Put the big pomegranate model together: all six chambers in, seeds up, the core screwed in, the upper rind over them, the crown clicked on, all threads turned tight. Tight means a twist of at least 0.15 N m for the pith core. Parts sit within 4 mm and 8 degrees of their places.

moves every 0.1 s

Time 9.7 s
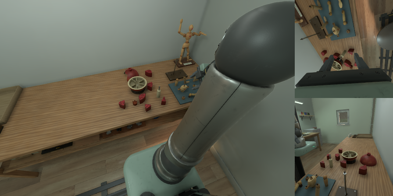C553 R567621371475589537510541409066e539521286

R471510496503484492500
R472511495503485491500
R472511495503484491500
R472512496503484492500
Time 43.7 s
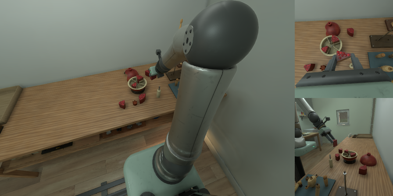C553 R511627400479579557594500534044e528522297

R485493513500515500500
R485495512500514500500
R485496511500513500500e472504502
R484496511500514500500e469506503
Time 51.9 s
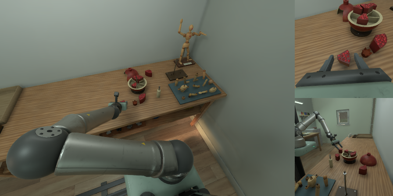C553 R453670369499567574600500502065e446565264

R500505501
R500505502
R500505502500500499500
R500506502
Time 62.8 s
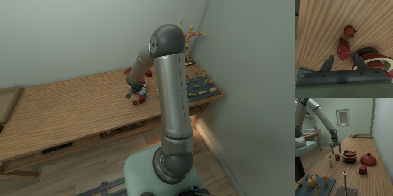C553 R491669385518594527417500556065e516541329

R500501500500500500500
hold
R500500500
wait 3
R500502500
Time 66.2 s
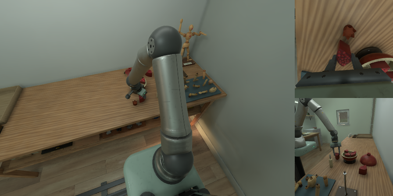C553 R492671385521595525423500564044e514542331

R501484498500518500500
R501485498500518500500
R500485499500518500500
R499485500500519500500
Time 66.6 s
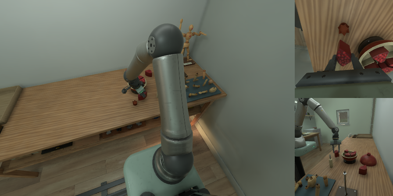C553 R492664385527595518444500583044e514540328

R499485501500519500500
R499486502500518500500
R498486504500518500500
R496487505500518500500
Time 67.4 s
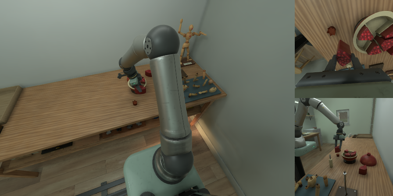C553 R489652388532595501499500600044e511541329

R495491509500518500500
R494492509500518500500
R493493510500518500500
R492494511500518500500e498511512
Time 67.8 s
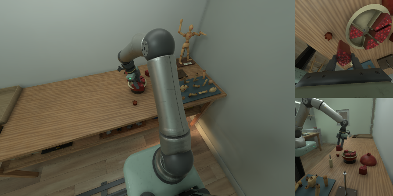C553 R486648392531595491527500596044e509545333

R493494511500519500500
R493495511500519500500
R491496511500518500500
R492497512500518500500
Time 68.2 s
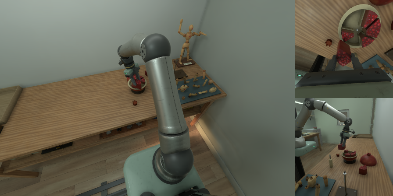C553 R482646398528595483553500585044e508551338

R493498512500518500500
R492498512500518500500
R491498512500518500500
R491499512500519500500
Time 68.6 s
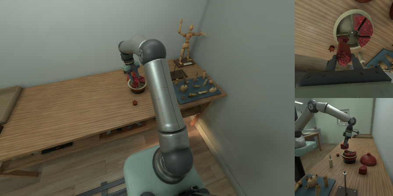C553 R479645403522594475575500566044e505557343

R491500512500519500500
R492500513500518500500
R492500513500518500500
R491501512500518500500
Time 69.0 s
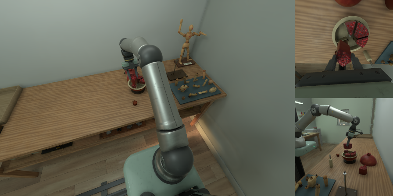C553 R475645409514594470591500542044e503565347

R491502512500518500500
R492503513500518500500
R492504513501518500500
R493507510501517500500
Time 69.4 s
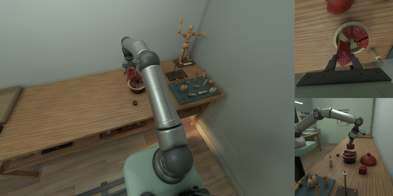C553 R471646414505594468599499515044e502572351

R494509508500514501500
R497508505500508501500
R499505501500503500500
hold
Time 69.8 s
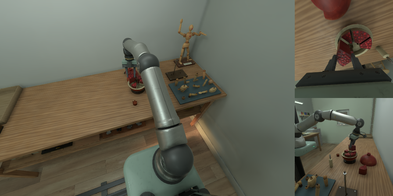C553 R469650416500595467600500501044e502576353

R500500500
hold
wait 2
R500501500
R500502500
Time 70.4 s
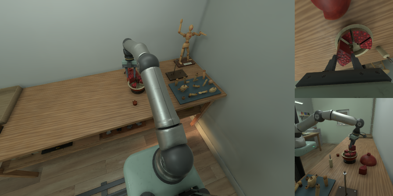C553 R469650416500595467600500501044e502576353

R501506500
R501510500500501500500
R500513500
R500513500
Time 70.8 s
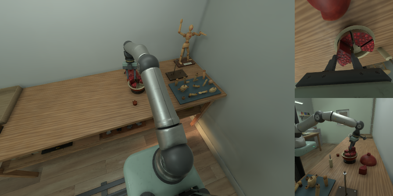C553 R470655416500595467600500500044e502577354

R500512500
R500510500
R500509500
R500510500
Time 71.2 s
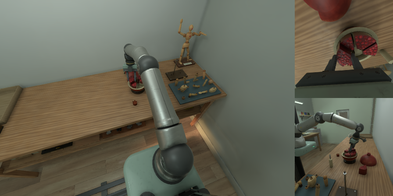C553 R470660416500595467600500500044e502579354

R500510500
R500509500
R500506500
R500504500
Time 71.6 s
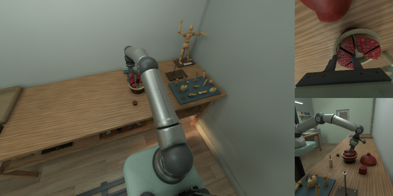C553 R470663416500595467600500500044e502581355

hold
hold
hold
R500500500500500500510
R500500500500500500507
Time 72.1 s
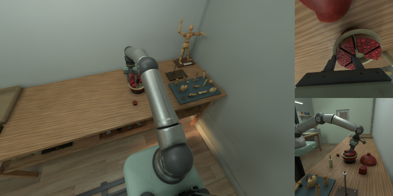C553 R470663416500595467600500500054e502581355

hold
hold
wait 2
R500497500
R500492500
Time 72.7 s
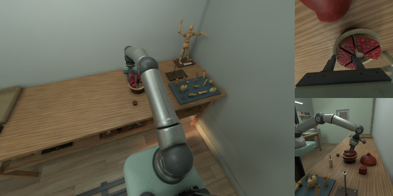C553 R470662416500595467600500500051e502581355

R500484501501498502500
R501479502503497504514
R507481508505494507500
R512487514507490510500
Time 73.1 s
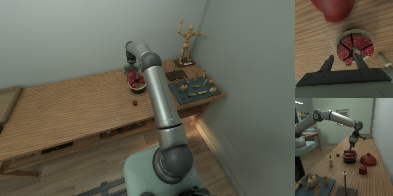C553 R472655419494596473599508508065e505575353

R516494519509489511500
R516497519509489511500
R517500519509489511500
R517502520510489510500
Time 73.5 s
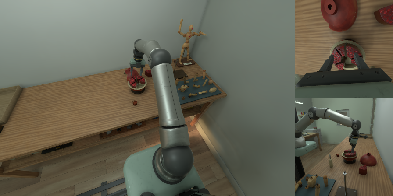C553 R479654427482597484594522527065e515571354

R517502520511489510500
R516503519511489510500
R516503519512489509500
R516504520512489509500
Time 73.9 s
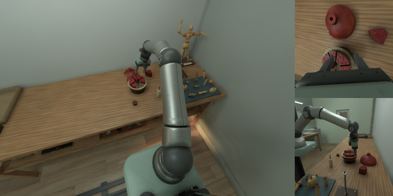C553 R486655436469595497583529547065e525571355

R516505519512489509500
R517505519512490508500
R516505519513490508500
R515506520514490508500
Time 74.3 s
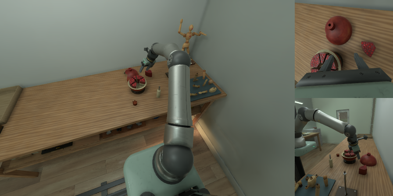C553 R493657445457590509570528565065e536574356

R516507519514490507500
R516506519514490506500
R515507519514491506500
R514509519514491506500
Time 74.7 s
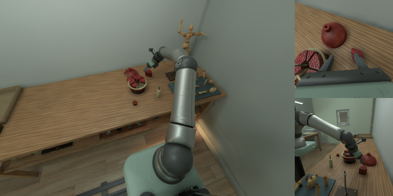C553 R500661453446582520557518580065e546581357

R514510519515491506500
R513511518515492506500
R509513515514493505500
R505514511512494503500
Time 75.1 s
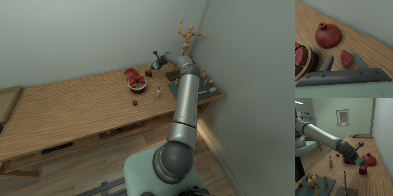C553 R505666461437572530546504589065e555593359

R502511506507496502500
R499506502503499501500
hold
hold
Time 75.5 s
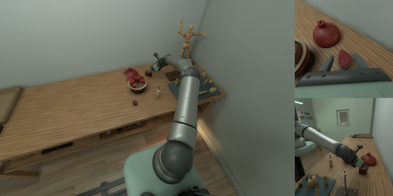C553 R505668462435570532544500590065e557597359

R501500501500500500500
hold
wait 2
R499501500
R499503500
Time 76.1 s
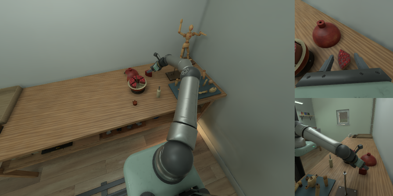C553 R505669462435570532544500590065e556597359

R498505500
R498505501
R498506501
R499506501
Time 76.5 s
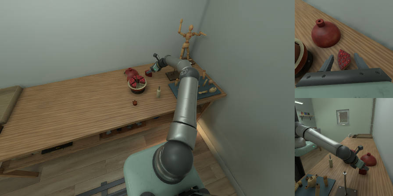C553 R504671462435570532544500590065e556599360

R499506501
R498505500
R498504500
hold
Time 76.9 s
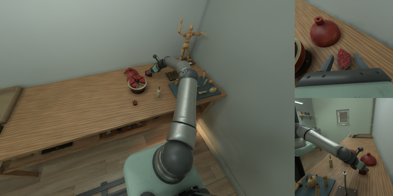C553 R504673462435570531544500590065e555601360

hold
hold
R500500500500500500460
R500500500500500500460
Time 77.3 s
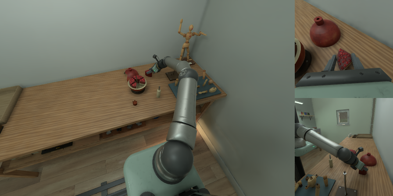C553 R503673462435570532544500590044e555601360

R500500500500500500460
R500500500500500500490
R500500500500500500490
R500500500500500500490
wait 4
R500497500
R500492500500498500500
R499480497500493500500
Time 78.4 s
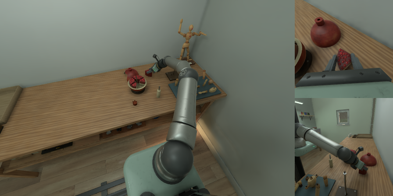C553 R504672462435570531543500590044e555600360

R497469494500488500500
R495463487500484500500
R493464480500482500500
R491467473500481500500
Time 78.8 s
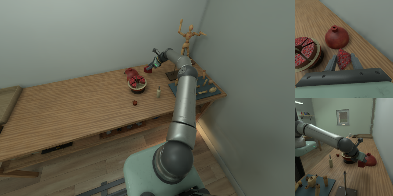C553 R501657457430570515521500598044e553596360

R489471468500481500500
R488477464500481500500
R487482461499481500500
R486487459499481500500e507485493
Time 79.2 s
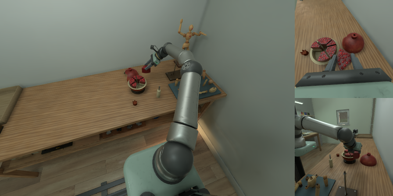C553 R496646441429570495492500600044e554587357

R485490458500481501500
R486494457500481501500
R486497456499481500500
R487501458499481500500
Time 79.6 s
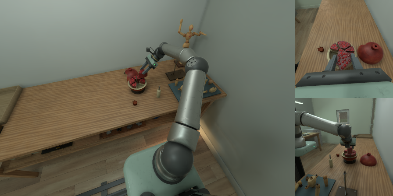C553 R490643422433569474464500593044e557580354

R488504460500482500500
R490508468500485500500
R493509478500489500500
R496509489500494500500
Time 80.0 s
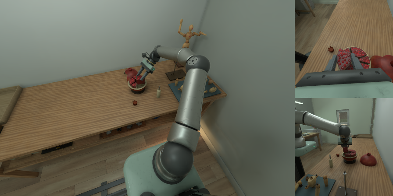C553 R485646408441570460444500583044e557578353

R499506497
hold
hold
hold
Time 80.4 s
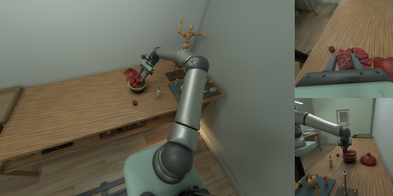C553 R485648407441570459442500582044e557579353

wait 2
R500501500
R500502500
R500506500499500500500
R500510500
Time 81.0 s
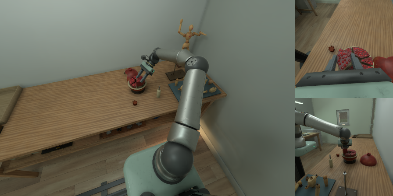C553 R485650407441569458442500582044e557580354

R500513501
R501514500
R501513500
R500510500
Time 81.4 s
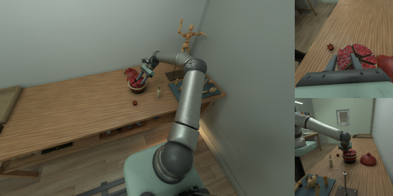C553 R485655407441569458442500582044e557583355

R500509500
R500510500
R500510500
R500509500
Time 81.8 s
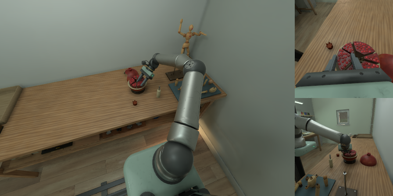C553 R485660407441569458442500582044e557585356

R500506500
R500504500
hold
hold
R500500500500500500510
R500500500500500500507
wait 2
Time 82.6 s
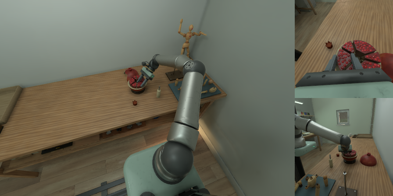C553 R485661407441569458442500582044e557586356

hold
hold
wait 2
R500498500
R500493500
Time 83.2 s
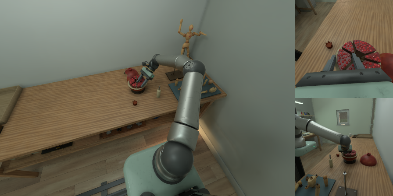C553 R485661407441569458442500582051e557586356

R501485500503499499500
R503479499505497497497
R510478497509494495500
R517482495512493493500
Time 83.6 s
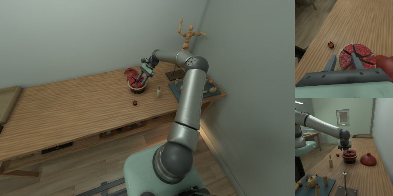C553 R487653406446575461438496579048e557578353

R522486493513492492500
R523490492513491492500
R525493492513491491500
R527494491513490491500
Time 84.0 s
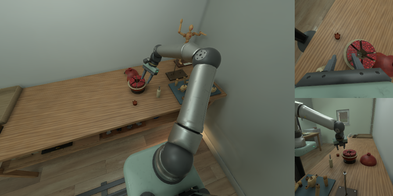C553 R498648403461588472428490568048e559564344

R528496491512490491500
R528498491511490490500
R527499491511490490500
R527500491511490490500
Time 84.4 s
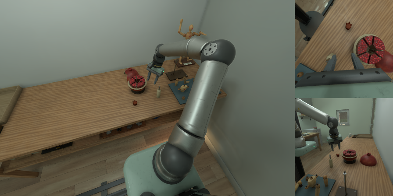C553 R510647399478596484416490554048e561553335

R528501491510490489500
R527503492509490489500
R523506493508491490500
R518508494506492492500
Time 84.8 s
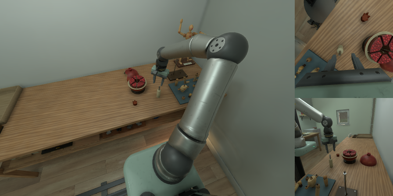C553 R522648395495600497408497540048e559545327

R510507497503495495500
R503505500
R500503500501500499500
hold
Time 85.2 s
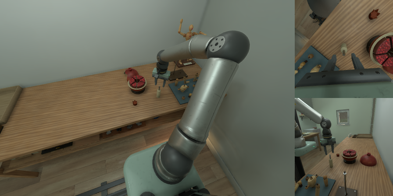C553 R524651395500600500406500535048e558543326

hold
hold
R500502500
R500505500
